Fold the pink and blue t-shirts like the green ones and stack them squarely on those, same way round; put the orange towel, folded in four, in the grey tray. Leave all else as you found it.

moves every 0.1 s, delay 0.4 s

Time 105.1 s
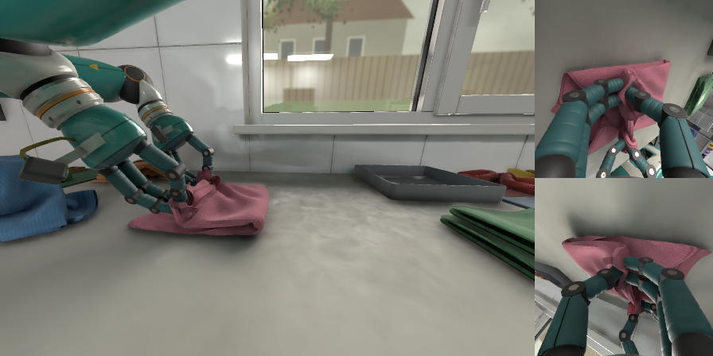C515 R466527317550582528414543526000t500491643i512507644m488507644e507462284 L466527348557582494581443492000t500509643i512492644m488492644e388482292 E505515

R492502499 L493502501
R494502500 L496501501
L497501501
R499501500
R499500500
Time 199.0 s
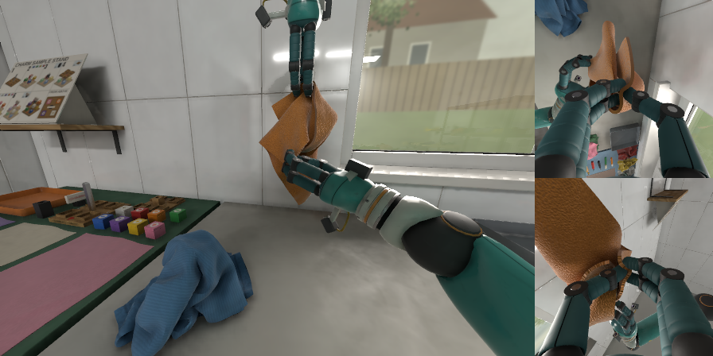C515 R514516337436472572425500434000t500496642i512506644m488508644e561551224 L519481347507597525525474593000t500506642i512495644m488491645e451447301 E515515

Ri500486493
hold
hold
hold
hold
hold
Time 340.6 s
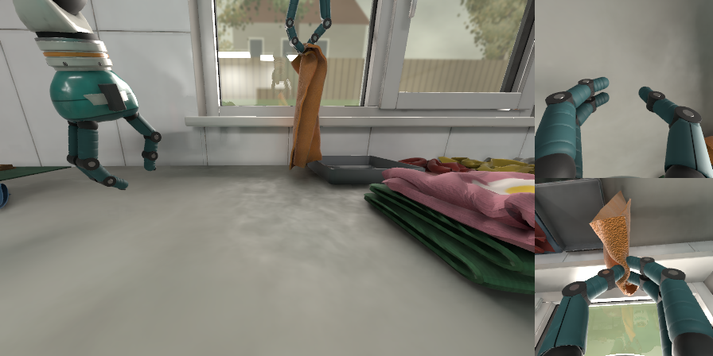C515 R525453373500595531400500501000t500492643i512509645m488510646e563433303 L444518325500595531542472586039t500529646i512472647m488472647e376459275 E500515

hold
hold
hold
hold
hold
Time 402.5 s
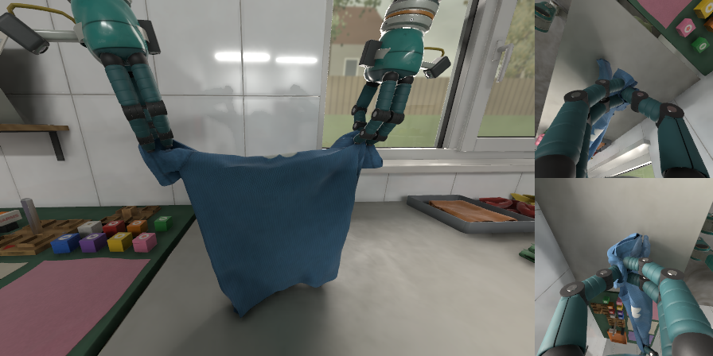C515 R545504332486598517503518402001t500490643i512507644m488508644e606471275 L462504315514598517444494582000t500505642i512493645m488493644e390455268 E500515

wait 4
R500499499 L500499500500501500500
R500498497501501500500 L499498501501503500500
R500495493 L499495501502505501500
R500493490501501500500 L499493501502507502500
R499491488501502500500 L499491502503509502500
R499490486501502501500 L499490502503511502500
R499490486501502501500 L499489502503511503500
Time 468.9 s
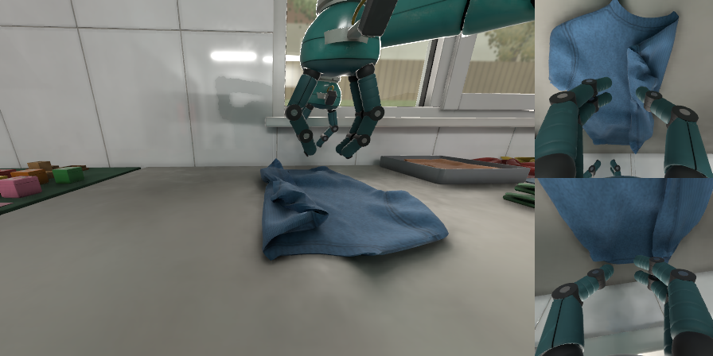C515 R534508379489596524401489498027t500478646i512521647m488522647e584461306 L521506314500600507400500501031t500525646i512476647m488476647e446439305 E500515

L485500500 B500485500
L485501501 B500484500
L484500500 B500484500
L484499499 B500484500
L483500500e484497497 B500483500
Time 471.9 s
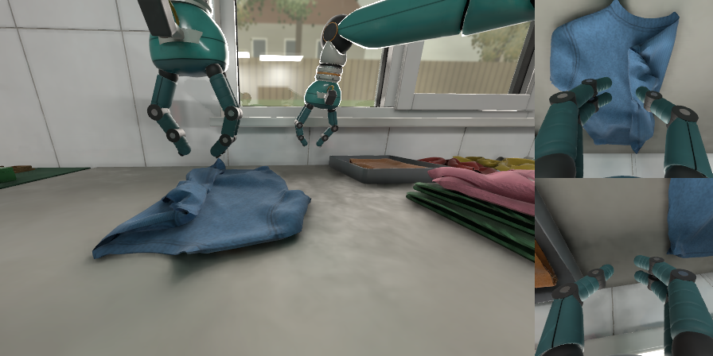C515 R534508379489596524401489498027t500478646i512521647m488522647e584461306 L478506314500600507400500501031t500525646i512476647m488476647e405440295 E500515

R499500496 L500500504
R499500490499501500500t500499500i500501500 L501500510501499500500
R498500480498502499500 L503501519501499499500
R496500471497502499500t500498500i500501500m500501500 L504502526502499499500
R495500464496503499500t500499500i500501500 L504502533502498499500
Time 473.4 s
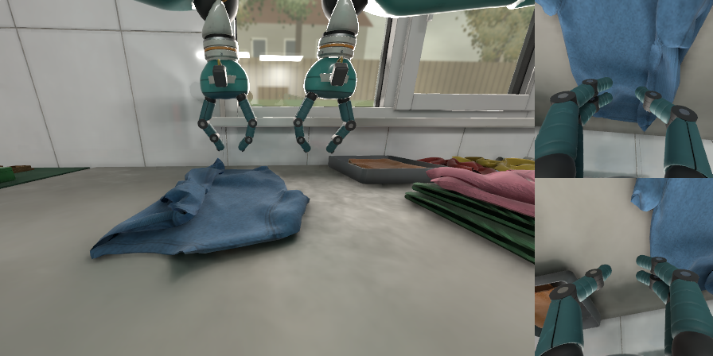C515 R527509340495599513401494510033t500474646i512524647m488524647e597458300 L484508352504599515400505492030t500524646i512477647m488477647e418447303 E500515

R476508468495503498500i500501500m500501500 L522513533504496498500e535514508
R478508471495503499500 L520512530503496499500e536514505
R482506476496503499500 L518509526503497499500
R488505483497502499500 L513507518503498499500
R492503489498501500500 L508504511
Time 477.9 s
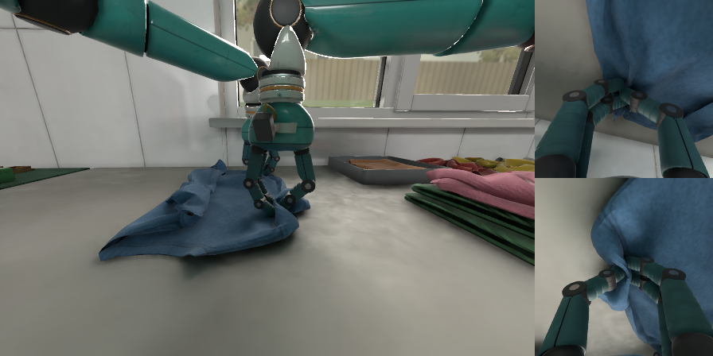C515 R506530316500600500403500526000t500495641i512508645m488509644e580468307 L498529374505597523403511476000t500503641i512492645m488499642e441462310 E500515

Li500517492m500510495
R500500500t500516491m500485493 Lt500485491
R500498500i500484493 L500499500i500518492
R499495501500500499500 L499497500500501498500
R497493501500499497500 L498495500500502497500
R495491500500498495500t500517491 L497495500501503495500t500484491
R494491500499497493500 L496494500501504493500
R492491500499496492500m500484493 L494494500501505492500
R492493500500496491500 L495495500501505492500m500510495
R492494500500496491500t500517490i500483492 L495497500501505492500i500518491
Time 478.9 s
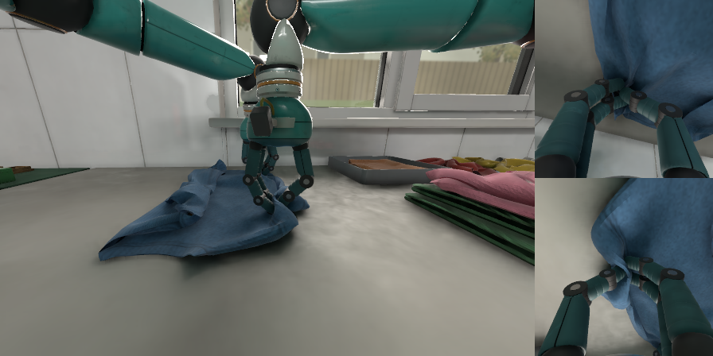C515 R506528316503600500403503525000t500495642i512508645m488508644e577466308 L497527374509597523403514478000t500503641i512493645m488499642e437462310 E500515

R493495500499496491500 L495498500501505492500
R492496500499496492500 L495498500501505492500e480502495
R492496499500496492500t500518490 L495498500501505492500m500511494
R492497499500496492500e476492499 L495498500502506492500
R492497500500496492500e475489498 L495498500502506492500
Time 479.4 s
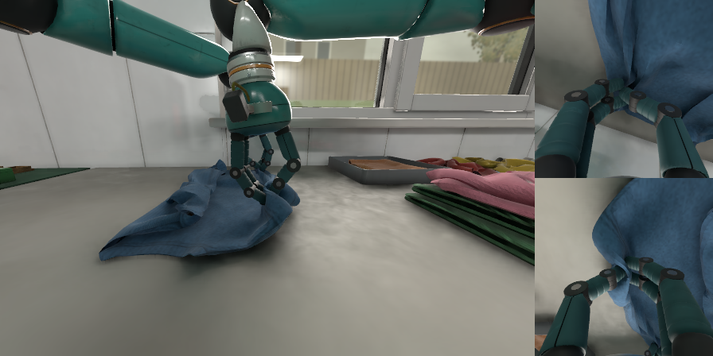C515 R502523316520598499404520517000t500495642i512508645m488508645e564462310 L495525374526594524405529488000t500502641i512492645m488499643e426464308 E500515

R492498500499497491500e475489496 L495500500501505492500
R493499500499497491500m500483492e474491496 L494500500501505492500
R492499500500496492500e476491495 L495498501502505491500
R493502498499496492500e476495495 L494506499500505492500
R492498500500496492500e476491493 L496497502502505492500i500518491
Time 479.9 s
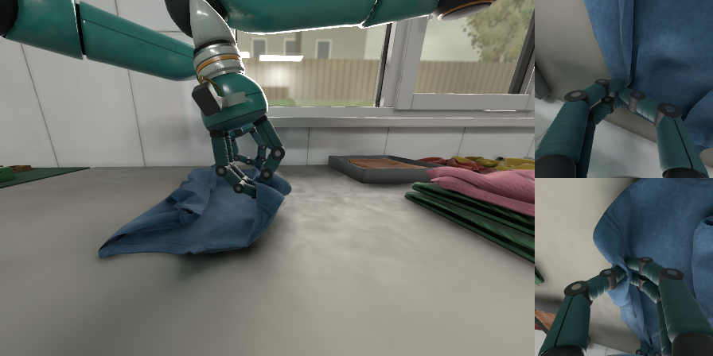C515 R498520316533594500406533511000t500495642i512508645m488508645e551457309 L493523375541589523409542498000t500502641i512492645m488499643e417465306 E500515

R493502500499496492500e475495493 L495504499501505493500
R492503500499496492500e475498493 L495503500501505492500
R492504500500496492500e475500493 L495504500501505492500
R494506500500497493500e478501493 L496505500501505493500i500518491
R495507499500497494500e482500493 L497505500501504494500
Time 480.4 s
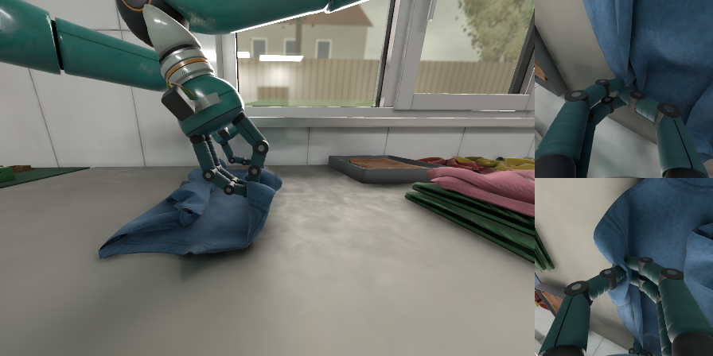C515 R494520316548588502412548504000t500495642i512508645m488508645e537453306 L490523375555581520417555508000t500502641i512493645m488499643e411472304 E500515

R497507499e488500496 L498505500t500485491
R499505500e494498496 L500503500i500512494m500512494
R500502500500500500500e497496498 Lt500486492
R500500500 L500501500500500500500
Lm500513494
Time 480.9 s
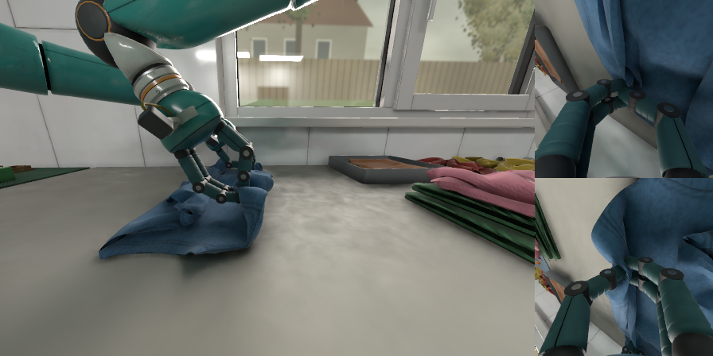C515 R491523315559581504419559498000t500495642i512508645m488508645e527454302 L488525375567573517425565515000t500500640i512500642m488499643e408478302 E500515

Lt500485491
hold
Li500512494m500514493
L499500500
Re498496498 L498500500500500501500e499499500
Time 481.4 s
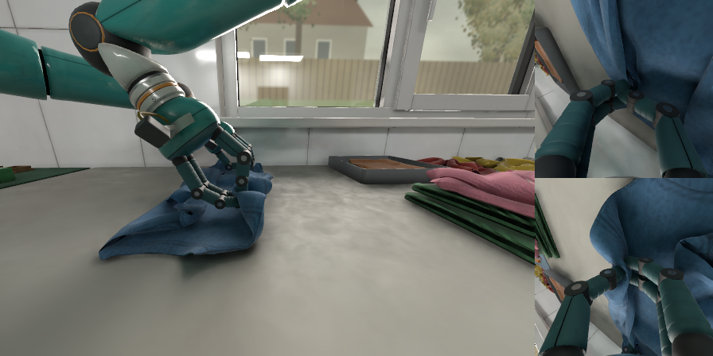C515 R491524316559581504419559498000t500495642i512508645m488508645e526453301 L488526375567572517426565515000t500499641i512500643m488498644e408479302 E500515

R499500500500500501500 L497500499500500502500
R497500500e497494497 L495499499500499503500
R497500500500500502500e499494498 L493498500500499504500
R497500500500500502500e501496499 L492498499500499504500i500512493
R497500500500500502500 L492499499500499504500t500485490m500514493
R496500500500500503500 L492498499500499504500
R497500500500500503500 L492498499500499505500
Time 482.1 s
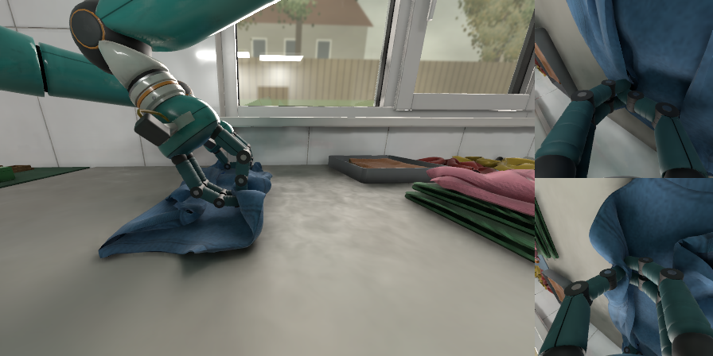C515 R490524316557582504418557498000t500495642i512508645m488508645e525450300 L486526374564575517423562514000t500500641i512500643m488499644e408476302 E500515

R497500500500500502500 L491499499500499505500
R497500500500500502500 L491499499500499505500
R497500500500500502500 L492499499500499504500
R497500500500500502500 L493498500500499504500
R497500500500500502500 L494498500500499504500t500485491i500511494m500513493
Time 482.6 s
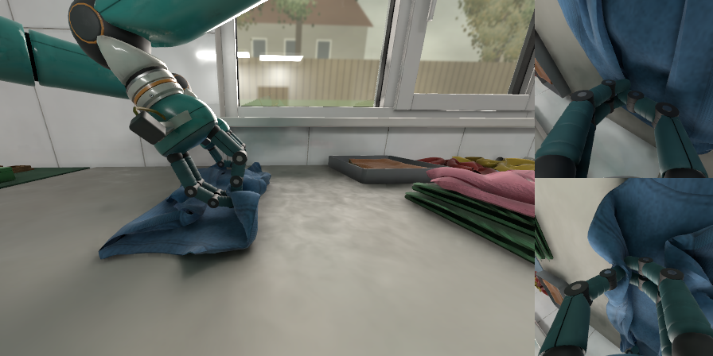C515 R488524316554584504416554498000t500495642i512508645m488508645e526450301 L481525374557580519418555513000t500500641i512500643m488499644e406473302 E500515

L495499500t500492495i500506497m500508496
R499500500500499501500 L497500499500500502500t500498498i500501499m500503499
Lt500504501i500497501m500498501
Lt500506502i500494502m500496502
Li500495502
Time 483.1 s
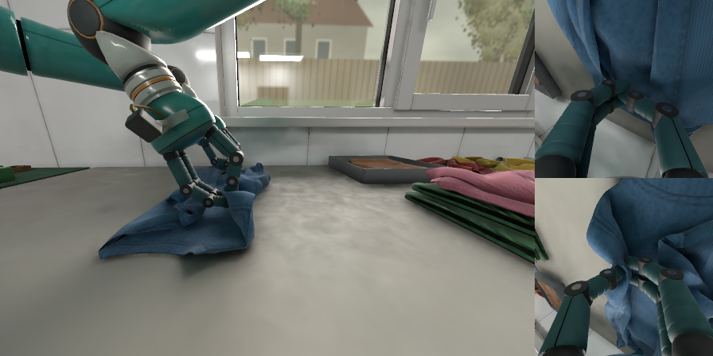C515 R487524316551586504414551498000t500495642i512508645m488508645e526450301 L478524374551584520414550512000t500500641i512500644m488499644e405471301 E500515

Lt500505502i500495502
hold
L500500500
R496500500499501505500t500514493i500487494m500487495 L498497500500501502500t500503501i500497501m500498501
R491500500499502511500t500503499i500496498m500496499 L497494500501502504500t500505501i500495501m500496501
R493499500499501515500t500491502i500506501m500506501 L497491500502502505500t500506502i500494501m500494501
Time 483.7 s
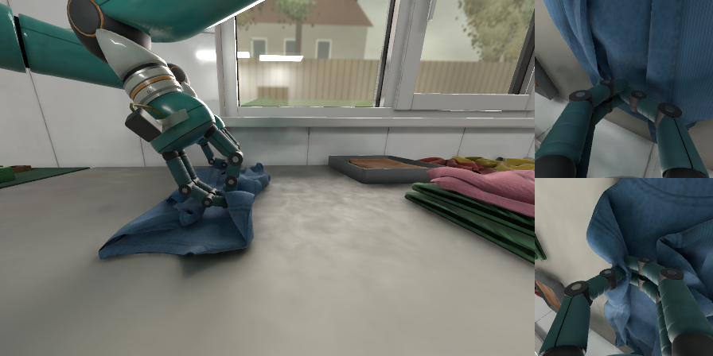C515 R487524316550586505414550497000t500495642i512508645m488508645e527450301 L477524374550584520413549512000t500504642i512496645m488495646e405470301 E500515

R497498499499500517500t500491503i500505501m500505501 L497490500502502506500t500505501i500495500m500494500
R499497500500499518500t500486503i500510501m500510501e537490508 L496488500502503507500t500505501i500495500m500494500
R499497500500499519500t500492502i500507501m500507501 L496488500502504508500m500496500
R499497500499500519500t500496500i500504500m500504500 L494488500502504508500t500504500i500496500m500496500
R500498500499500519500 L493490500502505508500t500503500i500497500m500497500
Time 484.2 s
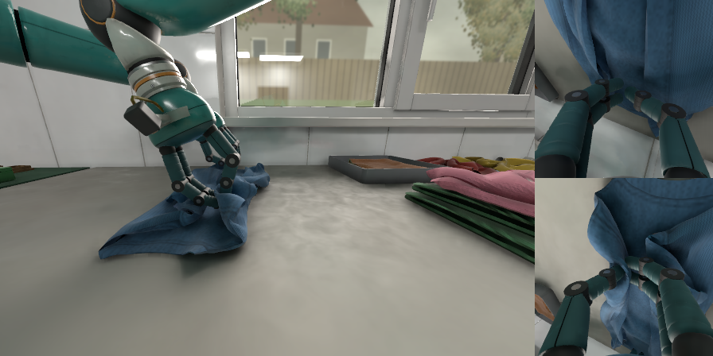C515 R484524316535594503406535498003t500490644i512510646m488511646e536448304 L476522374546587520411543515005t500512645i512489647m488490647e405467301 E500515

R500497500500500519500 L492492501503506508500
R499497500500499518500 L491493501502507507500t500502500i500498500m500498500
R498497500500499518500e533506501 L489494500502509507500
R498498500499499517500 L488495501502510507500t500502500i500498500m500498500
R497499500499500515500 L488496501502509507500
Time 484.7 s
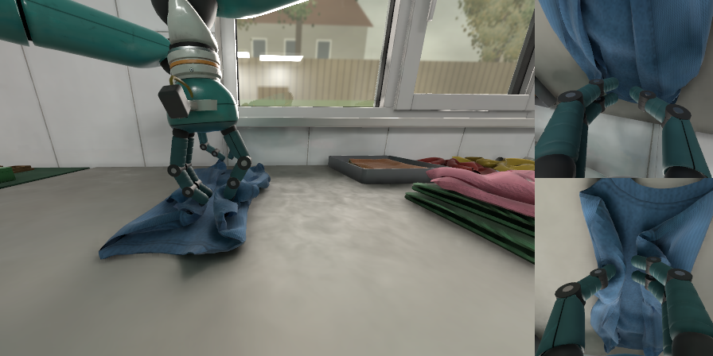C515 R482523316497600504400497497020t500481646i512518647m488518646e556448307 L472515374533592521407528525016t500517645i512484647m488484647e407462302 E500515

R496499500500500512500 L489497501502509507500t500502500i500498500m500498500
R495499500500500509500 L489496500502509507500
R494499499500500507500 L488495500502509507500t500502500i500498500m500498500
R494498500 L488495501502509506500e499491498
R494496500 L489496501502509506500i500498500m500498500e499491498
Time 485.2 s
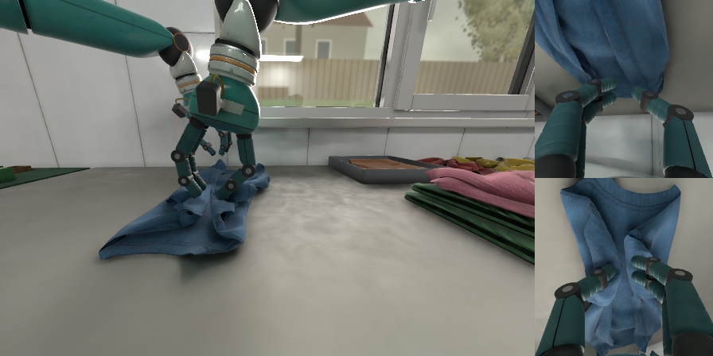C515 R480522316470595503405471496020t500481646i512518646m488518646e571452308 L466513374525595520410516540021t500520645i512482647m488482647e407459302 E500515

R495493501500500498500 L489496500502508506500t500501500e498494499
R496489502500500496500t500498500i500502500m500502500 L490497500502508506500t500501500e498498499
R497483506500500494500 L491495501502507506500i500499500m500499500
R500482509500500492500t500498500i500503500m500503500 L491497500502507506500t500501500i500499500m500499500
R504482513500500490500t500497500i500503500m500503500 L491497500502507505500t500501500
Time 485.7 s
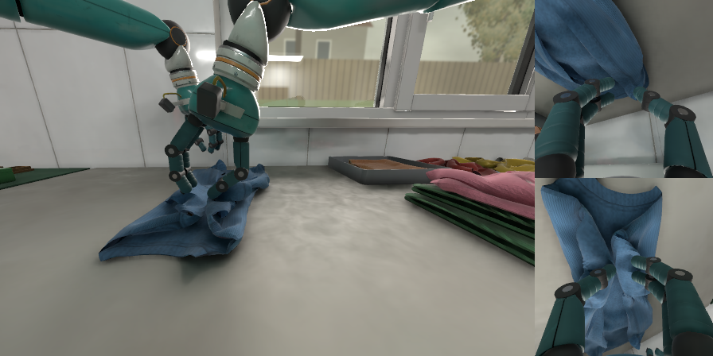C515 R477520315463593504407463496020t500481645i512518646m488518646e571453308 L460511374517596520417504555025t500522645i512479647m488479647e407456301 E500515

R507483514500500489500e484484497 L492497500501506504500t500502500i500499500m500499500
R507488513500500490500i500502500m500502500e485486497 L493497501501505504500t500501500
R506493512500500492500 L493498501501505504500
R504497507500500495500 L496498500501504503500
R502499503
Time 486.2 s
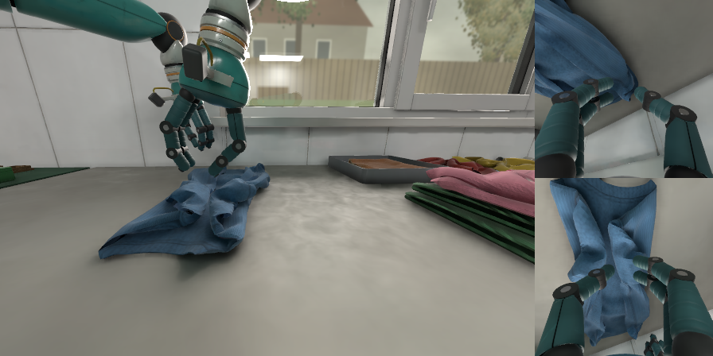C515 R478510321479598503402479496027t500477646i512521647m488521646e564446307 L455509374510597522426493567028t500523645i512478647m488478647e406454300 E500515

L500500500500500500500
hold
Rt500499500
R501501502 L500500500500501500500
R503501506t500499500i500502500m500501500 L499500500500503501500
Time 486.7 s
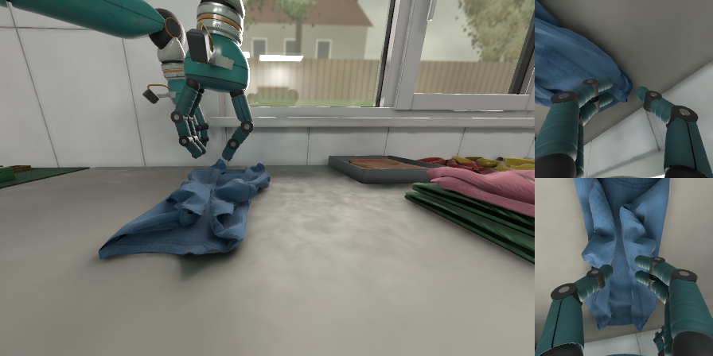C515 R480508324486599503401486496029t500477646i512522647m488522647e561443306 L452508375507597522430489570029t500524645i512478647m488478647e406454300 E500515

R506501513501501499500t500499500 L498500501500506502500
R509502519501501497500t500498500i500502500m500502500 L498500502501509502500i500499499m500499499
R511503525502501497500m500502500 L497500502501511503500
R512504529502501497500t500498500i500502500m500503500 L496500502501513504500i500499500m500499500
R512505531502501497500t500498500i500502500 L496500502501514504500
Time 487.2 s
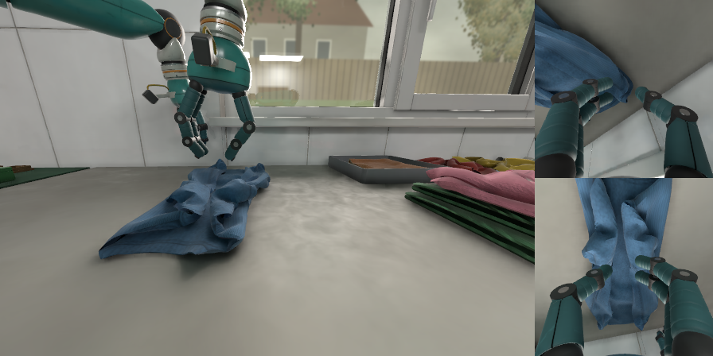C515 R482509328487599504401488497031t500476646i512524647m488523647e561444306 L452508375507597522435488575029t500524645i512478647m488478647e406454300 E500515

R511508530502501497500t500498500i500502500m500502500e495504501 L496500502501514504500t500501500
R510511530502501497500t500497500i500503500m500502500 L495500502501514505500
R508513529502501498500m500502500 L495500503501514505500
R507517528502501498500t500497500i500503500m500503500 L495500503500514504500
R506519526503502498500 L495500502500514504500
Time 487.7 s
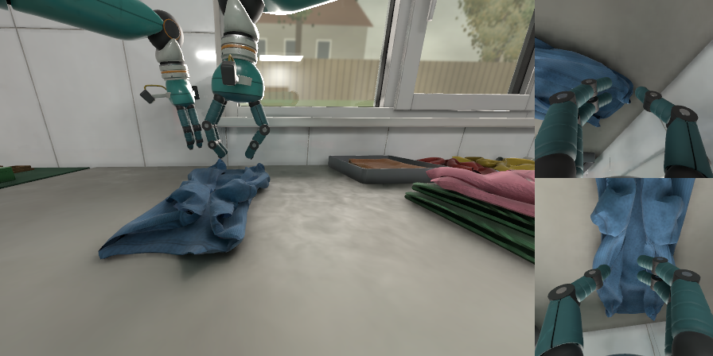C515 R488511342493600507400493498036t500473646i512526647m488526647e560447307 L450508376506597523454483587031t500524645i512476647m488476647e406455300 E500515

R504521518t500499500 L497500501501513504500e500498500
R502522508 L499500501501510503500
R501519502 L500500500500506501500
R500513500 L500501500500504501500
R499506500
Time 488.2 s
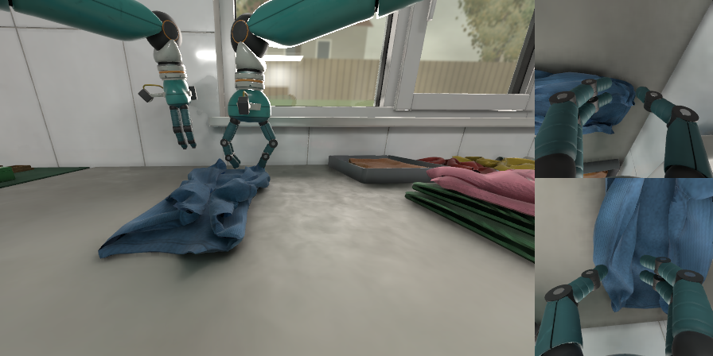C515 R492522356497599510400497500043t500469646i512529647m488529647e555454309 L448508377503597523481478596031t500525645i512476647m488476647e406455300 E500515

Rt500502500i500497500m500497500
R499500500t500505499i500496499m500496499
Rt500511497i500492498m500492498
R498500500t500518494i500486496m500487496
R497500500t500521492i500483495m500483495
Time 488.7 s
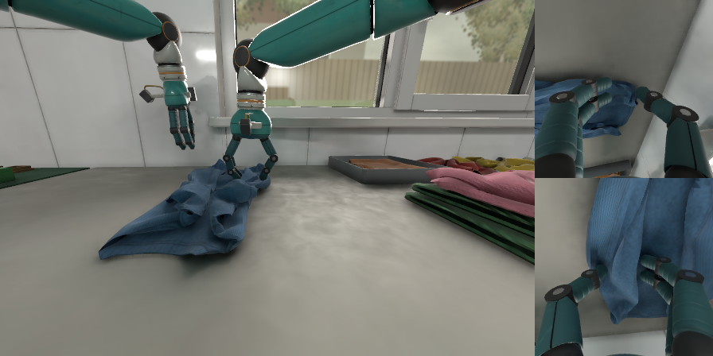C515 R492527357497599510400497500043t500470646i512529647m488529647e555457309 L448508377503597523487478597031t500525645i512476647m488476647e406455300 E500515

R497500500t500517494i500485496m500485496
R497500500t500509498
Rt500503501i500495500m500495500
R498500500t500501502i500497501m500498501
R497500500m500498501
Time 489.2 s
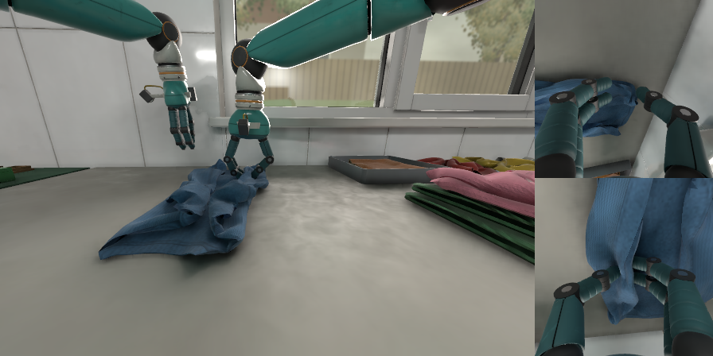C515 R491527357497599510400497500002t500492638i512511642m488512642e554458309 L448508377503597523486478597031t500525645i512476647m488476647e406455300 E500515

R497500500m500497500
R497499500t500503499i500496499m500496499
R497499500t500504499i500495499m500495499
R497500500t500512495i500489496m500490496
R497500500t500517492i500485494m500486494
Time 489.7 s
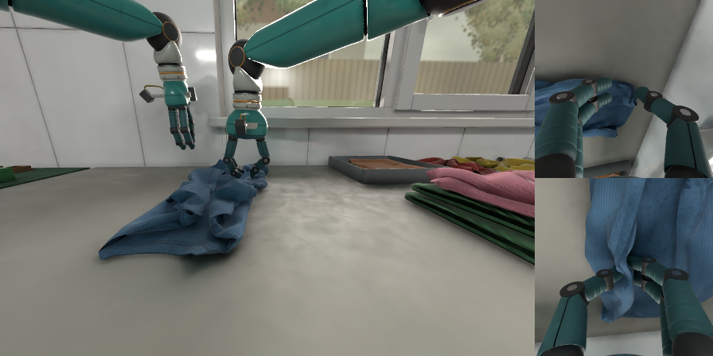C515 R490527357497599510400497500002t500492642i512510644m488510644e553458309 L448508377503597523486478597031t500525645i512476647m488476647e406455300 E500515

R497500500t500517491i500485493m500485494
Ri500484493
R498498500t500517491
R497496500m500485493
R494495500
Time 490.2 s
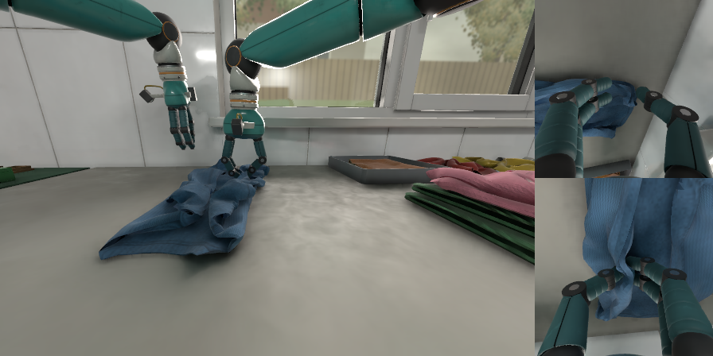C515 R488527357497599510400497500000t500494642i512509644m488508644e551458309 L448508377503597523486478597031t500525645i512476647m488476647e406455300 E500515

R492495499i500484493
R492497500
R493499500
R493500500t500518490i500483492e490498499
R494500500
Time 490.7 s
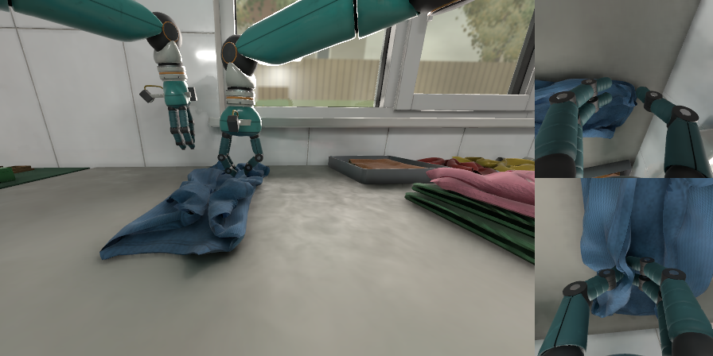C515 R485525357497599511400497500000t500494642i512509645m488508644e549458309 L448508377503597523486478597031t500525645i512476647m488476647e406455300 E500515

R496500500
Rm500484493
hold
hold
hold
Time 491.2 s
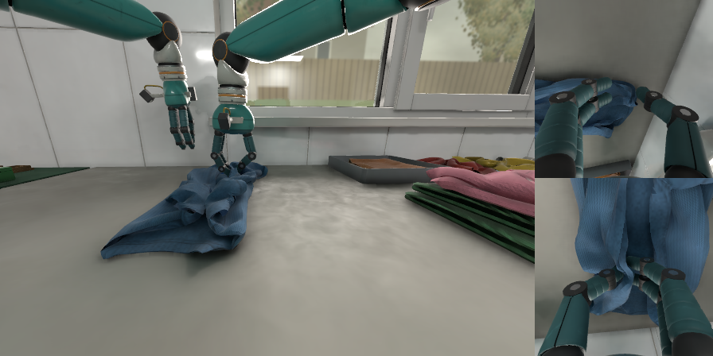C515 R483524357497599511400497500000t500494642i512509645m488508644e545457308 L448508377503597523486478597031t500525645i512476647m488476647e406455300 E500515

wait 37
R497498500500499505500
R494496499500499510500t500514492i500486494m500488494
R496496500500499512500t500503498i500496498m500497498
R498497501500499513500t500492502i500505501m500506501
R499497502500499513500t500487503i500509501m500510501
R499497502500499512500t500487504i500510502m500511502
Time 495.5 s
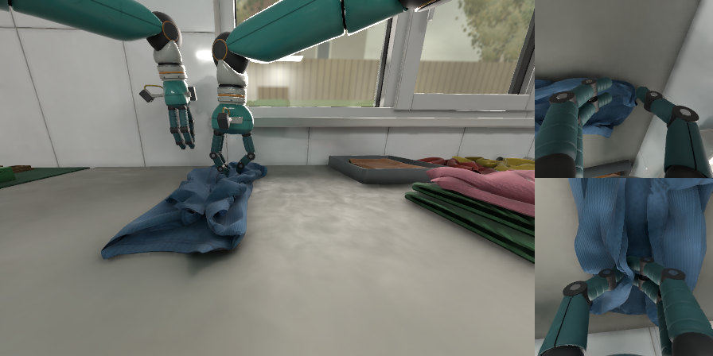C515 R481524357490599511401490499000t500494642i512509645m488508645e548457309 L448508377503597523486478597031t500525645i512476647m488476647e406455300 E500515

R497499503499499510500t500493502i500506501m500506501
R496499504499499508500i500502500
R495499505500499506500t500501500
R494498506
R494497505
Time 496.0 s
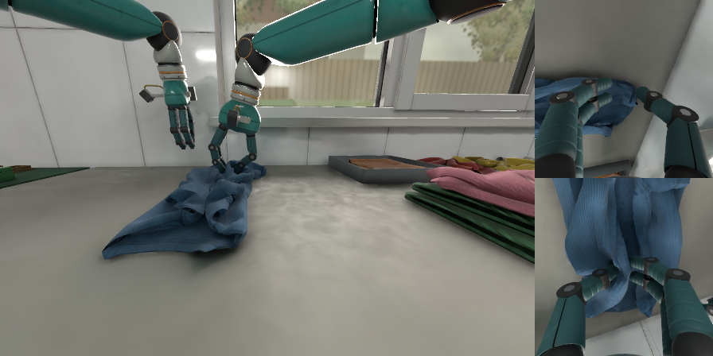C515 R480522357470595510405470497020t500481646i512518647m488518646e559461310 L448508377503597523486478597031t500525645i512476647m488476647e406455300 E500515

R494493504500500498500t500499499i500501500
R497488504502499496500
R500484504504497494500t500498500i500502500m500502500e489484498
R508482505505493491500t500498500
R513481506506489489500t500497500i500503500m500504500
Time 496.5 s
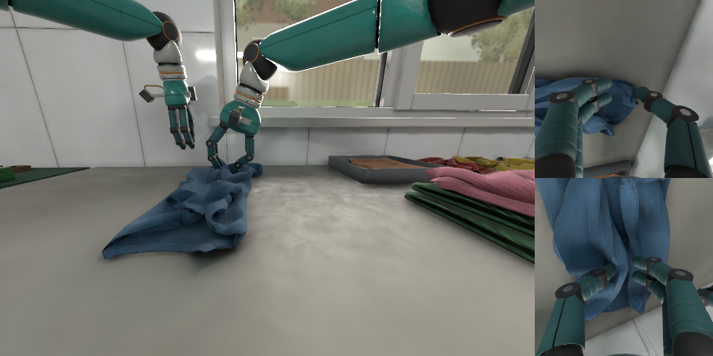C515 R477521360464593510407464496020t500481646i512518646m488518647e557462310 L448508377503597523486478597031t500525645i512476647m488476647e406455300 E500515

R519483508506487489500t500497500i500503500
R524486509506486491500t500497500i500504500m500503500
R525490510506485492500m500502500
R523495510505486493500
R513499506503492496500t500499500
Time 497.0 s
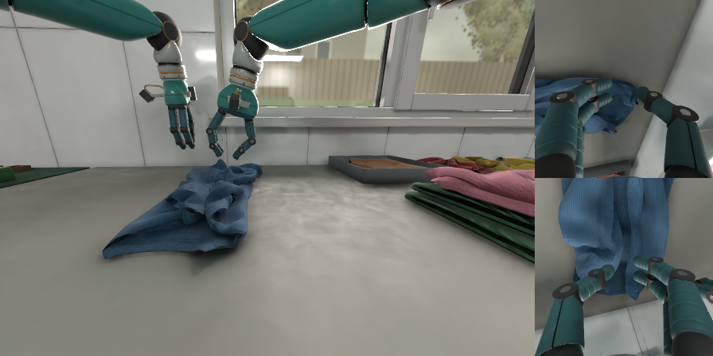C515 R482511363478596514404481479027t500477645i512521646m488522647e553454309 L448508377503597523486478597031t500525645i512476647m488476647e406455300 E500515

R505500502
R500500500500500499500
R500500500
hold
hold
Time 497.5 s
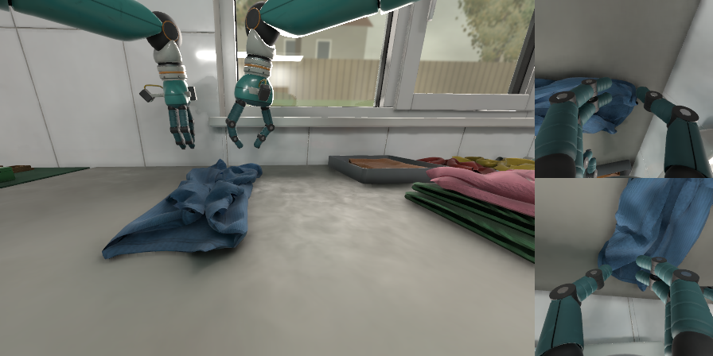C515 R491508367484597517408492461032t500475645i512524646m488524647e557452309 L448508377503597523486478597031t500525645i512476647m488476647e406455300 E500515

R502500500 L502500500 B500501500
R504500500 L504500499 B500504500
R506500500 L506500499 B500506500
R507500500e508497499 L508500500 B500509500
R510500500e510496499 L510500500 B501511499
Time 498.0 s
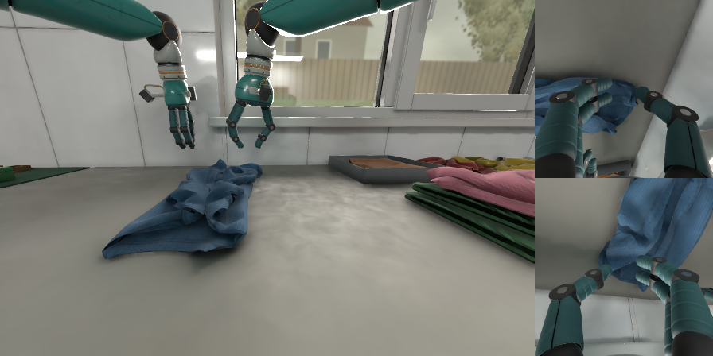C515 R491508367485597517408493461032t500475645i512524646m488524647e557452309 L448508377503597523486478597031t500525645i512476647m488476647e406455300 E500515

R512500500e512497499 L512500499 B501513499
R512500500 L513500500 B501514499
R514501499 L514501499 B500515500
R515499499500499500500 L514499499 B500515500
R514500499 L514499499 B501515499
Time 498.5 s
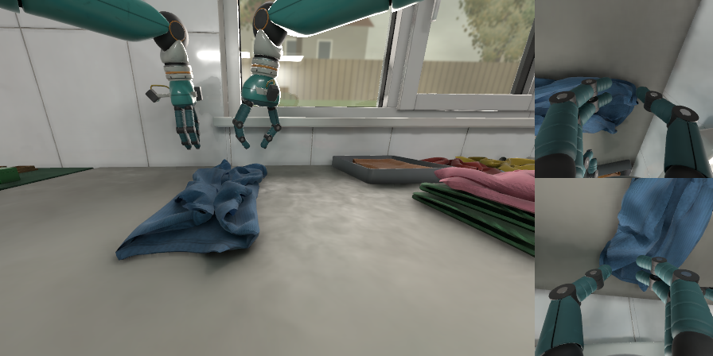C515 R496508367485597518408492461032t500475645i512524646m488524647e562451308 L453508377503597523486478597031t500525645i512476647m488476647e408455301 E500515

R513500500 L514500500 B501514499
R512500500 L512501500 B501513499
R511500499 L511500499 B500512500
R510500499 L510499499 B500510500
R508500500 L507500500e505497502 B500508500
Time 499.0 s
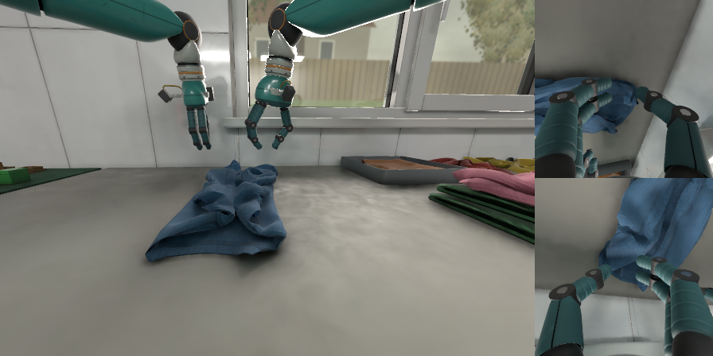C515 R504509367485597517408493460032t500475645i512524646m488524647e569451308 L460508377503597523486478597031t500525645i512476647m488476647e413455303 E500515

R505500500 L505500500e504497502 B500505500
R503500500 Le502499500
L501500499
hold
hold
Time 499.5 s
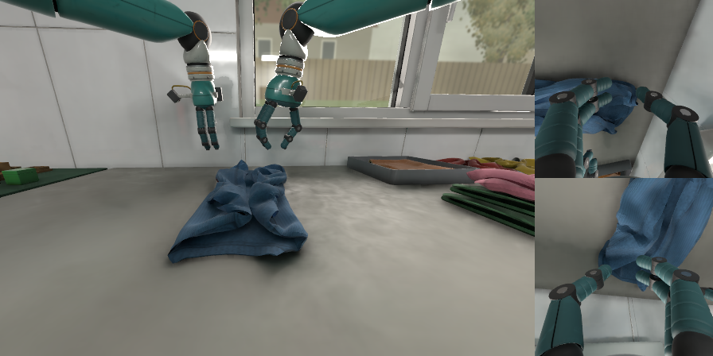C515 R508509366485597517409493460032t500475645i512524646m488524647e573451307 L465509376503597523486478597031t500525645i512476647m488476647e416454304 E500515

hold
R500500500500498500500 L501500500
R500500501500496499500 L502500500499500500500
R501501502500492499500 L504501500498501500500
R500501502501489498500t500499500m500501500 L506501501498502499500t500501500i500499500m500499500
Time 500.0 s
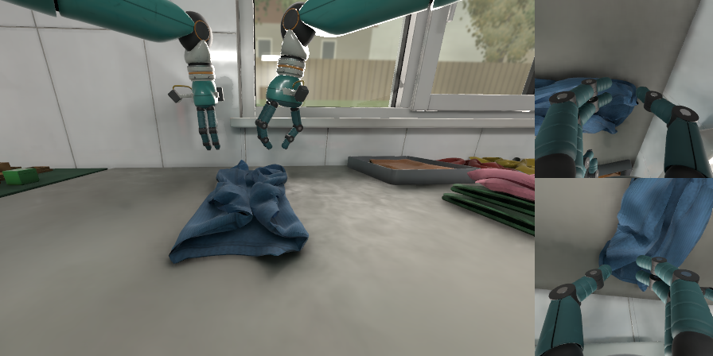C515 R509509366485597517409493460032t500475645i512524646m488524647e573451307 L465508376503597523486478597031t500525645i512476647m488476647e416454304 E500515

R500501503501486498500 L507501501498502499500
R500500504501484497500i500501500 L508501501497502499500
R500501504501483497500 L509502501497502499500
R500501504501483497500m500501500 L509502501497502500500t500501500i500499500m500499500
R500501503501483497500 L509501501497502500500
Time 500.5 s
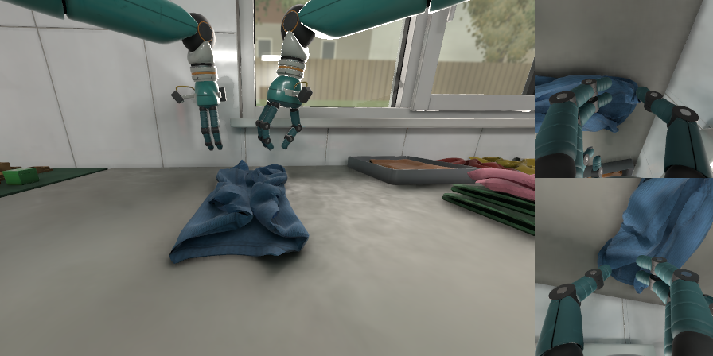C515 R509509367484598515416495445033t500474645i512524646m488524647e572453307 L467509376505598520488481597032t500525645i512476647m488476647e419455305 E500515

R501501503501483498500t500499500 L509501501498502499500
R500502504501483498500 L508502501498502499500
R499502503501483497500i500501500m500501500e490500502 L507503501497502499500i500499500m500499500
R499503503500483498500 L508504501497502499500
R499504505500483499500 L507504501497502499500t500501500
